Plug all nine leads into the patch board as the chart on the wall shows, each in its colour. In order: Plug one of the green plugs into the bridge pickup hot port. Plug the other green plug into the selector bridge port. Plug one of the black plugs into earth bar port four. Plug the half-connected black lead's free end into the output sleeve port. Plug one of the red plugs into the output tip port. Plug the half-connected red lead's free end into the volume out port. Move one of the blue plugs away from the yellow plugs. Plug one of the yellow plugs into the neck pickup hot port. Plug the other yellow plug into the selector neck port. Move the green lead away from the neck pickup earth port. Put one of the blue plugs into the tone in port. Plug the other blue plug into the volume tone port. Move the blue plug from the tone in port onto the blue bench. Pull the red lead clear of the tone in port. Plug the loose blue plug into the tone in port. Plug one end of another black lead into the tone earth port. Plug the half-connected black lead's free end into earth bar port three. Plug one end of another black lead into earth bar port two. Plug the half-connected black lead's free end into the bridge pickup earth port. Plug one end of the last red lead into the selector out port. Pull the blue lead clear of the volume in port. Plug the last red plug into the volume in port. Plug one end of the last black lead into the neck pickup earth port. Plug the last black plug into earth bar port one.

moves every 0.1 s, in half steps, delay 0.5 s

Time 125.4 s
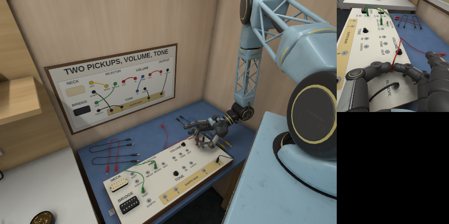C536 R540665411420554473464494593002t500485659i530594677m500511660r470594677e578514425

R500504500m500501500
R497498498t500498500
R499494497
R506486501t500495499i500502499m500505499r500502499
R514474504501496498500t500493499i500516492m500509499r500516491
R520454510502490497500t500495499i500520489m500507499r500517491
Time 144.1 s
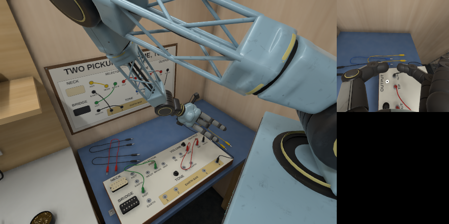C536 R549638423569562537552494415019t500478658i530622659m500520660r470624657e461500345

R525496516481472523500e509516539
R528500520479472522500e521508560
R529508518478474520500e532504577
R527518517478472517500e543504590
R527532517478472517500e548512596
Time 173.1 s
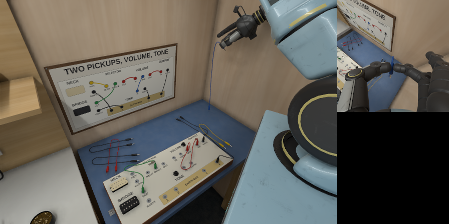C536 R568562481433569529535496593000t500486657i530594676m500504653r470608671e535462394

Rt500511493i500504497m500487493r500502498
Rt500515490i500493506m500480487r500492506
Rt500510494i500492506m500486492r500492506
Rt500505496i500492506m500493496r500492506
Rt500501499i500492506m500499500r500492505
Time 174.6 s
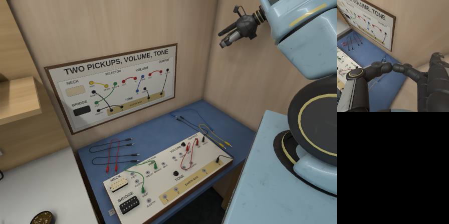C536 R568562481433569529535496593000t500488657i530607671m500507658r470607670e535462394

Rt500498500i500496502m500501500r500491504
Rt500496501i500506496m500504502r500499500
Ri500511493m500504501r500505497
Rt500500499i500510494m500499499r500509495
Rt500509494m500487491r500509495
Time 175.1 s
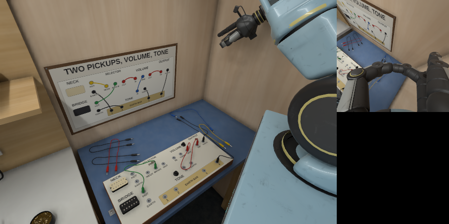C536 R568562481433569529535496593000t500489656i530600675m500506657r470600675e535462394

Rt500516490i500502498m500477484r500504498
R498500499i500499500r500496502
R482500491500498500500t500509495i500493504m500486491r500491504
R463500484502494501500t500494504i500516487m500506505r500521484
R450498478502490504500t500496503
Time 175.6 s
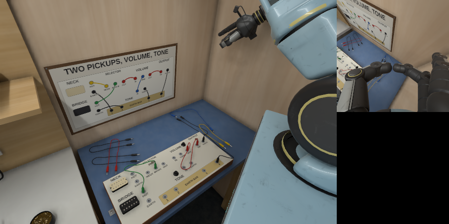C536 R568562481433569529535496593000t500486656i530609670m500509658r470601673e535462394

R451498477502488504500
R452500479501486506500t500500501i500506495m500502501r500508494
R450500478503484507500m500499500
R434500470503484507500t500502500m500498500
R413500462503484507500t500502500m500502500e466490472
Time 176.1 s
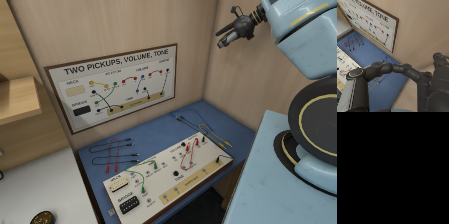C536 R563562478432568527533495594000t500487656i530614665m500508658r470611667e534461393

R400500456501484506500t500503500e458488465
R400500456501484506500t500503497i500497503m500492495r500497503e463486465
R432500469501486506500t500509493i500494505m500480488r500493506
R472500488t500514489i500493506m500473481r500493506
Rt500511492i500492506m500480486r500492506
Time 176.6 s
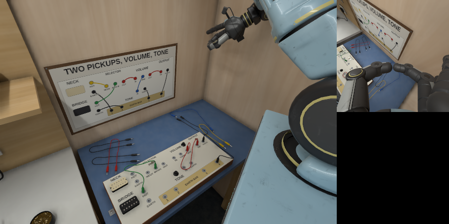C536 R545562471425564519520494598000t500487657i530625657m500511660r470625657e528457387

Rt500507495i500492506m500486491r500492506
Rt500503498i500492506m500492495r500492506
Rt500500499i500493505m500496497r500493505
R505508496499504497500t500498500i500498501m500500499r500498501
R510520492499508494500t500492501i500508494m500509501r500508494
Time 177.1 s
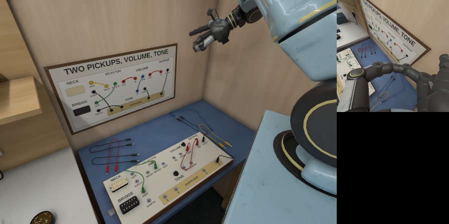C536 R531562464422561513511493599000t500490655i530617663m500506657r470617663e523455382

R516536486497512489500t500487502i500514489m500516503r500513490
R523554482496516483500i500512491r500513489
R530570474496520481500i500508494r500508493
R538582469494522480500t500498501m500502501e462524500
R543588465492522479500e461534506
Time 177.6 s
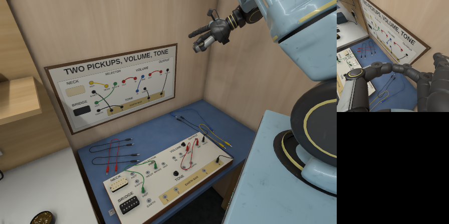C536 R532563464423562514513494599000t500487655i530610668m500508657r470610669e523455382

R544592466490522478500t500501501m500499500
R543592465490520478500
R543590465490520478500t500501500m500499500
R544590466489522479500t500501500e462552516
R544590466489522479500t500501500m500499500e461558518
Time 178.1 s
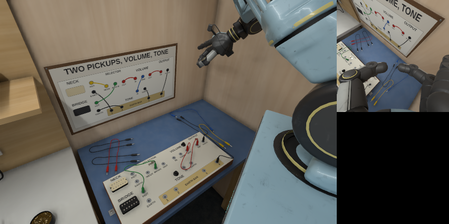C536 R541582457437574523529495595023t500475657i530625657m500522660r470624657e515460381

R543590468489520479500t500502500m500499500e464562520
R542590467488520481500e468564520
R544592466486522482500m500499500e469570523
R543590468486522482500
R543590468486520482500
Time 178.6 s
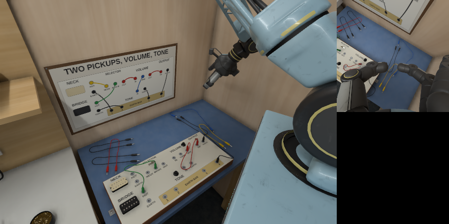C536 R552604449455585526545497589021t500476658i530625657m500521660r470624657e508470385

R543590468486520482500e479576522
R545590469486520482500e479580522
R543590468484520483500e485582524
R543590468483520485500e494582525
R545590469483520485500e497582524
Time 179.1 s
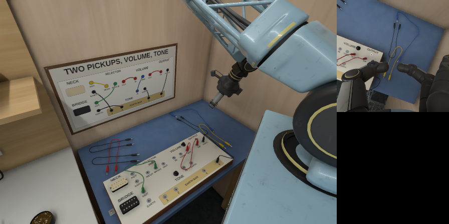C536 R565630440475595521562498579018t500478658i530625657m500520660r470624657e500490393

R537582474483520485500e502574520
R531572477484520488500e499564516
R523554482487516490500
R517534487491510492500
R509516494495506497500
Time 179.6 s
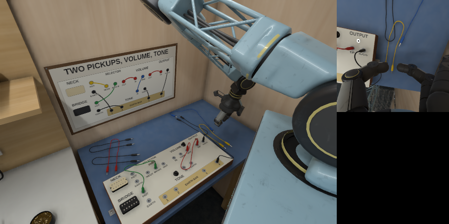C536 R577654432492599510575500566018t500478658i530625657m500520660r470624657e498511400

R504506498498502499500
R500500500
hold
hold
hold
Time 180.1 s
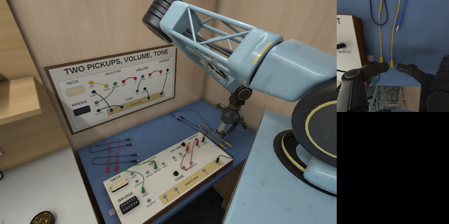C536 R583667427500600500583500556018t500478658i530625657m500520660r470624657e499523403

R514516481500494500500
R526534462500490500500
R530548460500488500500e512556515
R525550468500488500500
R513544482500492500500
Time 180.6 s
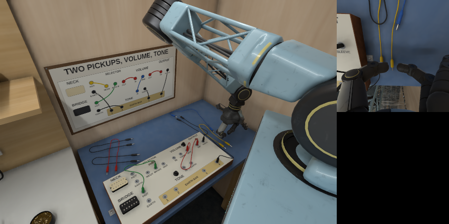C536 R583667427500600500582500557018t500478658i530625657m500520660r470624657e499523403

R504534493
R497520501
R493508507
R483502520
R475502529e483494489
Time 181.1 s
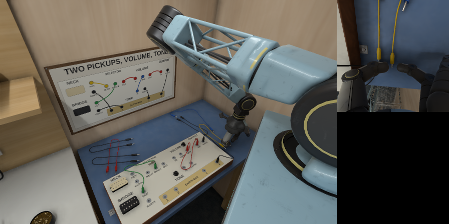C536 R589678420500600500577500564018t500478658i530625657m500520660r470624657e501534406

R475502529
R483502520m500501501
R495502508t500499501
R503502499
R503504495m500502501
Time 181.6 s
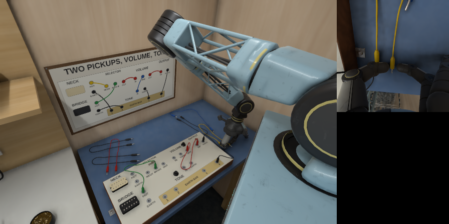C536 R586680423500600500577500564017t500479658i530625657m500519660r470624657e501535406

R502506497
hold
R501506498m500502502
Rt500498501
hold
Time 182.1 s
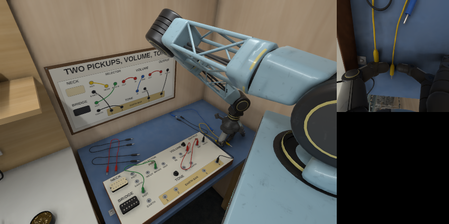C536 R584680425500600500577500564017t500479658i530625657m500519660r470624657e500534405

Rt500500501m500500502
Rt500504501m500496501
hold
Rt500504501m500496501
Rt500503501m500496501
Rt500503501m500496501
Rt500503501m500496501
Rt500499500m500499500
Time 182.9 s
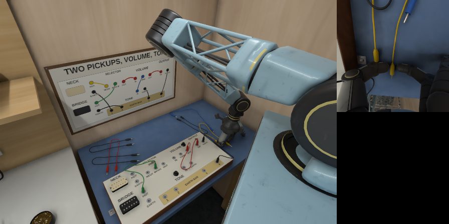C536 R584680425500600500577500564014t500480657i530625657m500517659r470624657e500535405

Rt500505496i500498502m500490494r500497503
Rt500512492i500494505m500480487r500494505
Rt500516490i500491508m500475483r500493506
Rt500514492m500479486r500492506
Rt500513493i500492506m500481489r500492506
